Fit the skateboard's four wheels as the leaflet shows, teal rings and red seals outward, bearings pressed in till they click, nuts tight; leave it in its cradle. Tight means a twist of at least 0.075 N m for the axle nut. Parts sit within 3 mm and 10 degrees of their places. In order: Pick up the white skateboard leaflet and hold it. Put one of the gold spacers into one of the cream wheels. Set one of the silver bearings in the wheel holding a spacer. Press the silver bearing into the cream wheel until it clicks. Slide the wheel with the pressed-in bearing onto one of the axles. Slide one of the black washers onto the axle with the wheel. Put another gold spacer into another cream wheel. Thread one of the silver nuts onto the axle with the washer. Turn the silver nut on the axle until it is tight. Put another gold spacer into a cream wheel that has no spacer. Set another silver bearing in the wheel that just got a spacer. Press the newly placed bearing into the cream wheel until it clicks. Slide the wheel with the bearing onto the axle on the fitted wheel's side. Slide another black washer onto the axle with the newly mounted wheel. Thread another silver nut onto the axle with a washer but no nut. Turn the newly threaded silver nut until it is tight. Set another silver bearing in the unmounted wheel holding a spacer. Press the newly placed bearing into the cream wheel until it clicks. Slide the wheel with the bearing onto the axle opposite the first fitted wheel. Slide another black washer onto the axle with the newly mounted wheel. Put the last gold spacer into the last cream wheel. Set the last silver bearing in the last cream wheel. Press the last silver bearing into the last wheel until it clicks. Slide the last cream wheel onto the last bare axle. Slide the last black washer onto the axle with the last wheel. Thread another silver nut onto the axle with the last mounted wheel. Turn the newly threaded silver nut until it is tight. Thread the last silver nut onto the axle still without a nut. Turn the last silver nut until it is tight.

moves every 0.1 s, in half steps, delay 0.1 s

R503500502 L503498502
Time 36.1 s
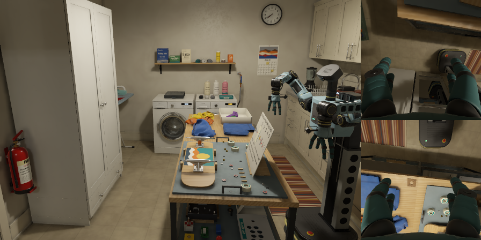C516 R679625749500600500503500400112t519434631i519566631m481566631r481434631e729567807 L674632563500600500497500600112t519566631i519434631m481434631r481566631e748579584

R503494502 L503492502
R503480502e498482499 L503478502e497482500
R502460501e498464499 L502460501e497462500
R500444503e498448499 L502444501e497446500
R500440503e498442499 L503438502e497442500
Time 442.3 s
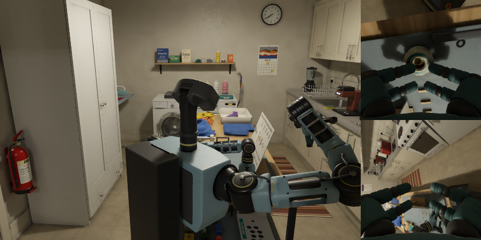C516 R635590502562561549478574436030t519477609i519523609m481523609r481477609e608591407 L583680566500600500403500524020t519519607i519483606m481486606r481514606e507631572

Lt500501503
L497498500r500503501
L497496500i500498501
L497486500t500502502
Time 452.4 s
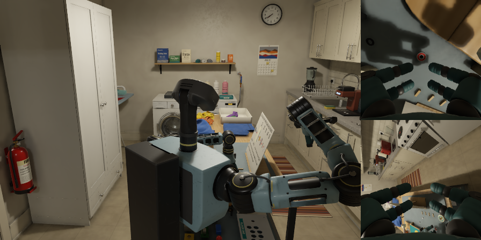C516 R635590502562561549478574436030t519477609i519523609m481523609r481477609e608591407 L562676588501600500460500591024t519520610i519480609m481480609r481520609e485627583

hold
L497504500t500499499i500501500m500501500r500499500
L497516500
L497530500t500499500
L497540500499502502500
L497542500
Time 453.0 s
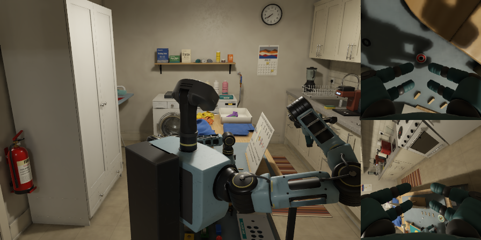C516 R635590502562561549478574436030t519477609i519523609m481523609r481477609e608591407 L562679588500600500460500591022t519519609i519481609m481481609r481519609e485627583

L500538500
L498528499
hold
hold
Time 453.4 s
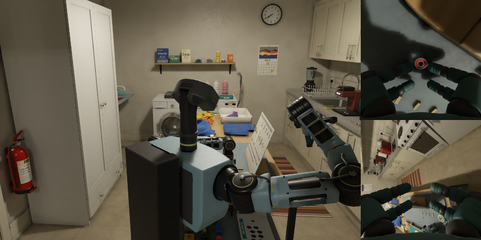C516 R635590502562561549478574436030t519477609i519523609m481523609r481477609e608591407 L562685589500600500460500592022t519519609i519481609m481481609r481519609e486630582

hold
hold
L500498500501498498500t500495500i500505501m500505500r500495500
hold
Lt500495500i500505500m500505500r500495500
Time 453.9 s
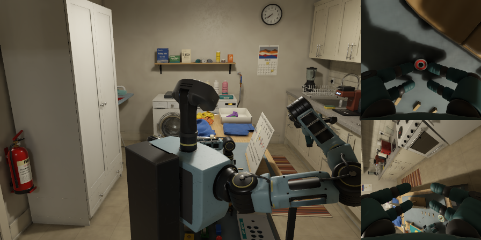C516 R635590502562561549478574436030t519477609i519523609m481523609r481477609e608591407 L562685589500600500460500592018t519517609i519483609m481483609r481518609e486630582

Lt500495500i500505500m500505500r500495500
Lt500500499i500500499m500505500r500495500
Lm500505500r500495500
L498502499m500505500r500495500
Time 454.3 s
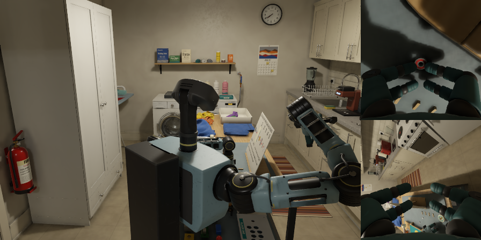C516 R635590502562561549478574436030t519477609i519523609m481523609r481477609e608591407 L562685589500600500460500591012t519514609i519486609m481489609r481511609e486630582

Lt500501500i500499500m500505500r500495500
Lm500505500r500495500
L498498499i500501500m500501499r500499499
Lt500497499i500504498m500503497r500497497
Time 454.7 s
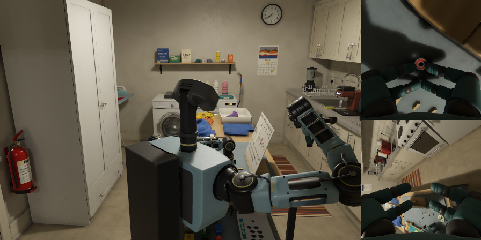C516 R635590502562561549478574436030t519477609i519523609m481523609r481477609e608591407 L562685589500600500460500591013t519515609i519485608m481493609r481507610e486630582

hold
L498496499i500504498
Lt500497499i500504498m500503498r500496498
Lt500497498i500505497m500504497
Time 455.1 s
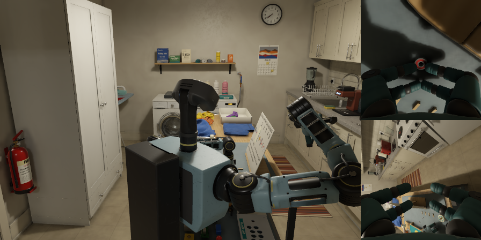C516 R635590502562561549478574436030t519477609i519523609m481523609r481477609e608591407 L562685589500600500460500591011t519514609i519486608m481494608r481507608e486630582

Lt500496498i500506497r500495497
L497496500t500496497i500507496m500505496
L498494499t500495497m500506496r500494496
L502478494500502500500i500508495
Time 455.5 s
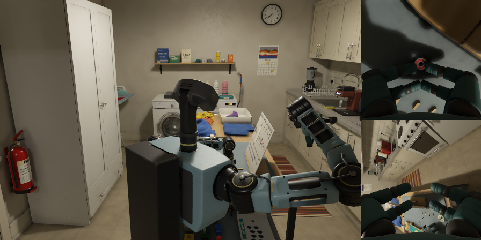C516 R635590502562561549478574436030t519477609i519523609m481523609r481477609e608591407 L562685589500600500460500591011t519513609i519486608m481494607r481506608e486630582

L512462484500506500500
L535452461500516500500
L558450436500526500500e564480487
L580448412500536500500
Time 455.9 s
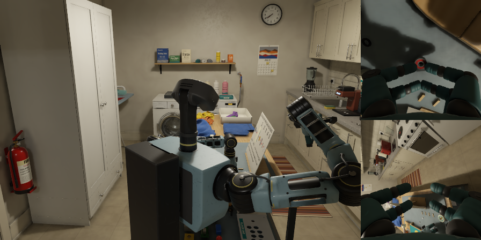C516 R634590502562561549478574436030t519477609i519523609m481523609r481477609e608591407 L567678584500600500466500594011t519513609i519486609m481494608r481506608e490628581

L590448402500540500500
L589450401500540500500
L580454410500536500500
L564462428501530498500
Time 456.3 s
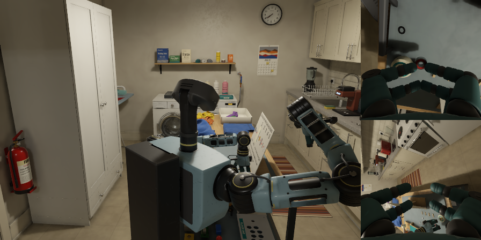C516 R635590502562561549478574436030t519477609i519523609m481523609r481477609e608591407 L582670568500600500487500599011t519513609i519486609m481494608r481506608e505624575

L546472447501522498500
L525484469
L511492485
hold
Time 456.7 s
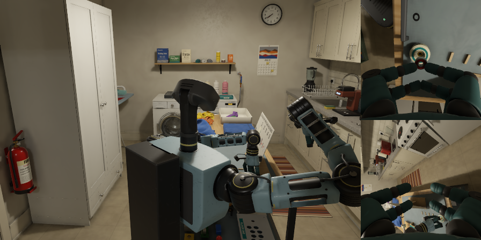C516 R635590502562561549478574436030t519477609i519523609m481523609r481477609e608591407 L588667562500600501497499600011t519513609i519486609m481494608r481506608e512622571

hold
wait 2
L497512500500502500500
L497524500
L496540499
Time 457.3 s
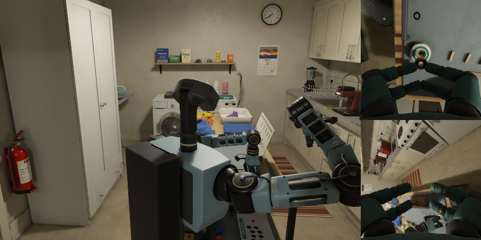C516 R635590502562561550478574436030t519477609i519523609m481523609r481477609e608591407 L588667561500600501497499600011t519513609i519486609m481494608r481506608e512622571

L496548499
L494548501498500499500
L496540499
L497524500
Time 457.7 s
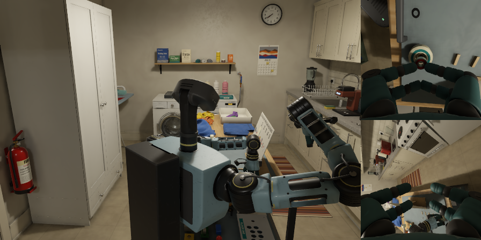C516 R635590502562561549478574436030t519477609i519523609m481523609r481477609e608591407 L588675562500600500498500600011t519513609i519486609m481494608r481506608e511626570

hold
hold
hold
hold
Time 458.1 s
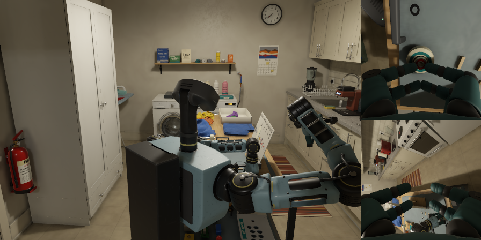C516 R635590502562561550478574436030t519477609i519523609m481523609r481477609e608591407 L588678562500600500498500600011t519513609i519486609m481494608r481506608e511627570

hold
L497500498
L497502498
L498504499
L498506499
L498506499
L497506500
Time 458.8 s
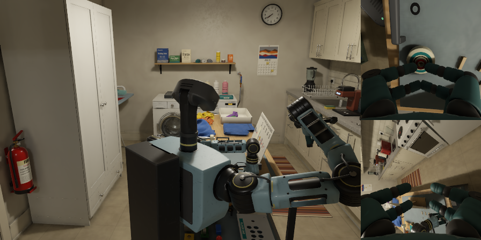C516 R635590502562561550478574436030t519477609i519523609m481523609r481477609e608591407 L588679561500600500498500600011t519513609i519486609m481494608r481506608e511627570

L497506500
hold
L496504499
hold
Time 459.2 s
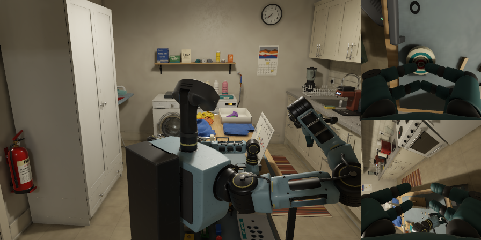C516 R635590502562561550478574436030t519477609i519523609m481523609r481477609e608591407 L588680561500600500498500600011t519513609i519486608m481494608r481506608e511628570

L496500499500500500500
L497500500
hold
hold
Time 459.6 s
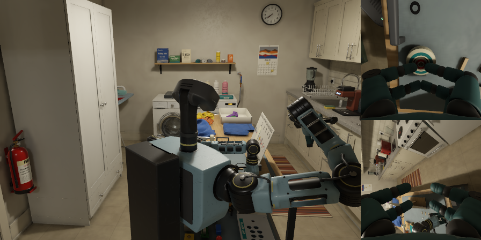C516 R635590502562561550478574436030t519477609i519523609m481523609r481477609e608591407 L588680561500600500498500600011t519513609i519486608m481494608r481506608e511628570

hold
hold
Lt500496498i500507496m500505497r500495497
Lt500498499i500503499m500502499r500498499
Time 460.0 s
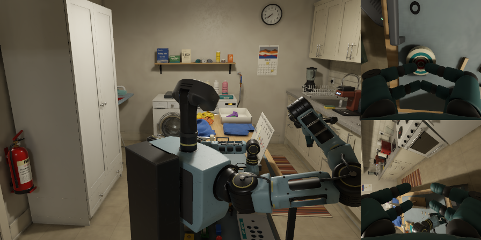C516 R635590502562561550478574436030t519477609i519523609m481523609r481477609e608591407 L588680561500600500498500600011t519513609i519486609m481494608r481506608e511628570

Lt500501500i500499500m500499500r500501500
Lt500503500i500497500m500497500r500503500
Lt500506500i500494500m500495500r500505500
hold
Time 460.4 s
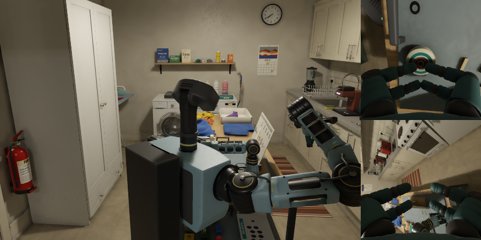C516 R635590502562561550478574436030t519477609i519523609m481523609r481477609e608591407 L588680561500600500498500600015t519515608i519485608m481492608r481508608e511628570

hold
Lt500503501i500497501
Li500497501
L497492500
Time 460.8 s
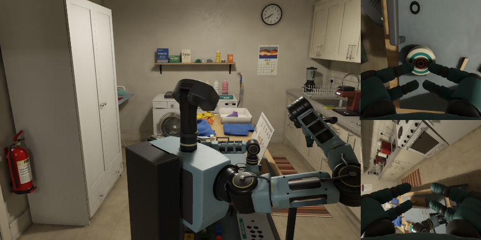C516 R635590502562561550478574436030t519477609i519523609m481523609r481477609e608591407 L588680561500600500498500600022t519519608i519481608m481489608r481511608e511628570

L497486500
L497484500500500500500i500499500m500498499r500502499
Lt500498500i500503500m500495500r500506500
Lt500497500m500494501
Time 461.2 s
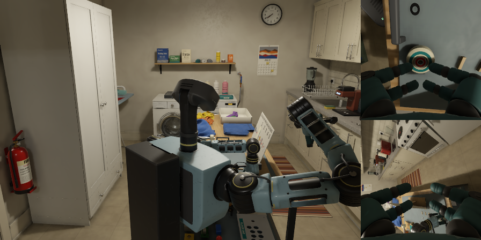C516 R635590502562561549478574436030t519477609i519523609m481523609r481477609e608591407 L588678561500600500498500600025t519520609i519479609m481487608r481513608e511627570

hold
Lt500499500
hold
Lt500495500i500505500m500505500r500496500
Lm500505500
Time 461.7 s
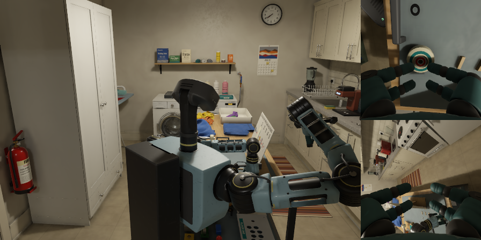C516 R635590502562561550478574436030t519477609i519523609m481523609r481477609e608591407 L588678561500600500498500600019t519518609i519482609m481483609r481517609e511627570

L496502499t500495500i500505500
L496506499t500495500i500505500m500505500r500496500
L496510499t500495500i500505500m500505500r500496500
L497512500t500495500i500505500m500505500r500496500
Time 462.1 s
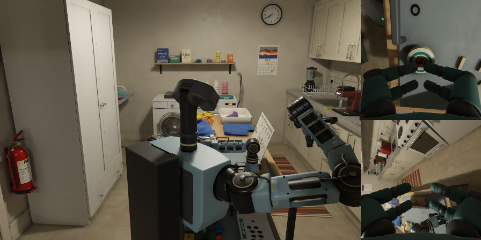C516 R635590502562561550478574436030t519477609i519523609m481523609r481477609e608591407 L588679561500600500498500600005t519510609i519489609m481489609r481512609e511627570

L497514500t500495500i500505500m500505500r500496500
L498516499t500496500i500505500m500505500r500496500
L497518498t500497500i500504500r500496500
L497524498t500500501i500501500m500500499r500499500
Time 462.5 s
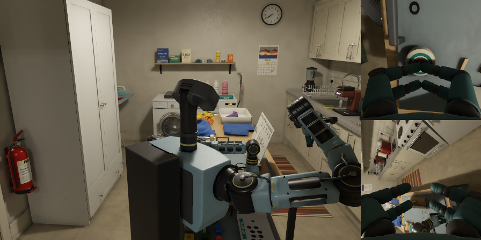C516 R635590502562561550478574436030t519477609i519523609m481523609r481477609e608591407 L588680561500600500498500600000t519506609i519493609m481494609r481508609e511628570

L497528500t500499499i500502499m500502498r500498498
L497532500t500497499i500504498m500504496r500496497
L497532500500500500500t500497499i500505498m500506496r500495496
hold
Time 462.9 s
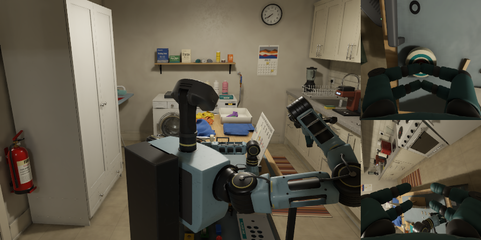C516 R634590501562561550478574436030t519477609i519523609m481523609r481477609e608591407 L588681561500600500498500600000t519505605i519493605m481495608r481507608e512628569

L497528500
hold
hold
hold
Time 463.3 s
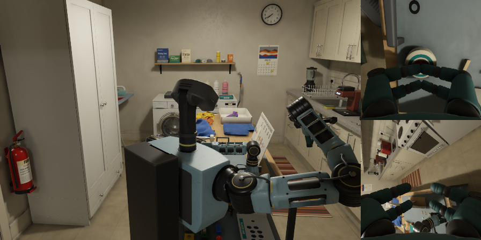C516 R634590501562561550478574436030t519477609i519523609m481523609r481477609e608591407 L588682561499600500498500600000t519505604i519494604m481495608r481507608e512628569

hold
hold
hold
hold
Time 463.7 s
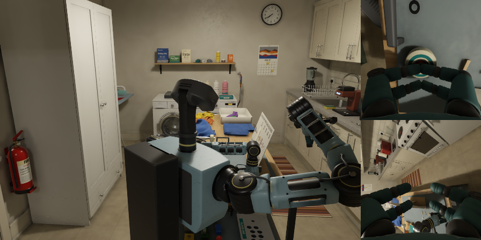C516 R634590501562561550478574436030t519477609i519523609m481523609r481477609e608591407 L588682561499600500498500600000t519505604i519494604m481495608r481507608e512628569

hold
L497514500t500499501i500502500m500502498r500498498
L497500500t500500499i500500499m500499500r500499500e495494506
L497482500t500502500i500498500m500498500r500502500
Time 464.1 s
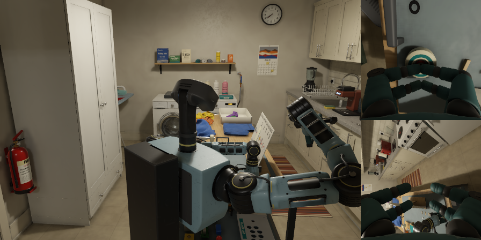C516 R635590501562561550478574436030t519477609i519523609m481523609r481477609e608591407 L588682561499600500498500600000t519505604i519493604m481494608r481507608e512628569

L496460499500496497500t500512502i500489502m500487500r500511500
L484438498500480497500t500519507i500479510m500479504r500520504
L472428497501466498500t500522510i500479510m500477507r500522507
L470442498500458500500t500516508m500484506r500516506
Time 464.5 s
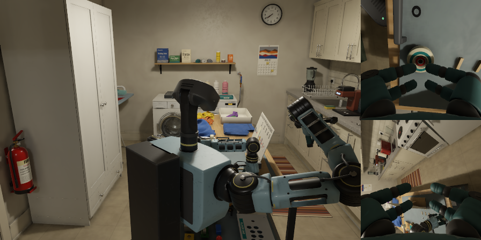C516 R635590502562561550478574436030t519477609i519523609m481523609r481477609e608591407 L586674561500600500490500599028t519522610i519478611m481478612r481522611e510625572

L473460500500462500500m500491503
L483480500499474502500i500496501
Li500498501
Lt500501500
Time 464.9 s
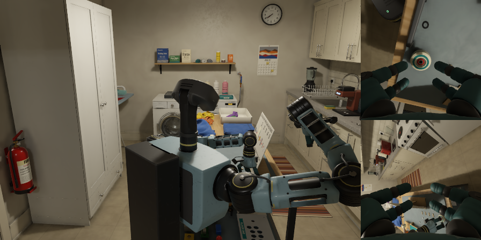C516 R635590502562561549478574436030t519477609i519523609m481523609r481477609e608591407 L583669561500600500473500596045t519530615i519470614m481469615r481531615e508625573

L496498499500498500500
hold
hold
hold
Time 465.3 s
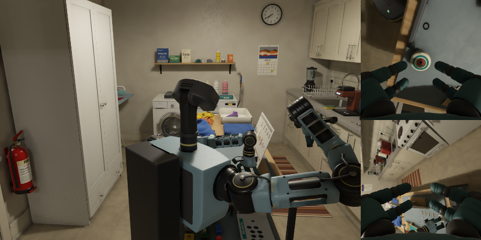C516 R635590502562561550478574436030t519477609i519523609m481523609r481477609e608591407 L583669561500600500472500596046t519531615i519469615m481469615r481531615e508625574

L498518499
L498538499
L498562499
L498576499
L498572499
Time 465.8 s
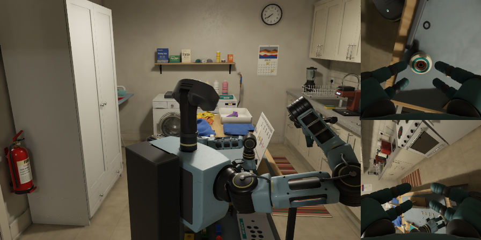C516 R635590502562561550478574436030t519477609i519523609m481523609r481477609e608591407 L583674561499600500472500596046t519531615i519469615m481469615r481531615e508627573

L498558499
L497536500500500497500
hold
hold
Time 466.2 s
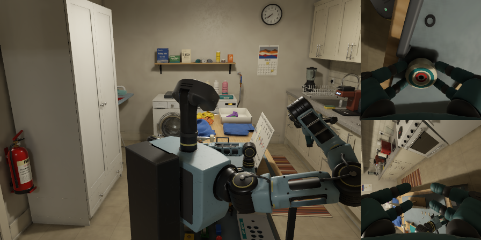C516 R635590502562561549478574436030t519477609i519523609m481523609r481477609e608591407 L583685561500600500472500596046t519531615i519469615m481469615r481531615e507631572

hold
hold
hold
Lt500496496i500504496m500504496r500496496
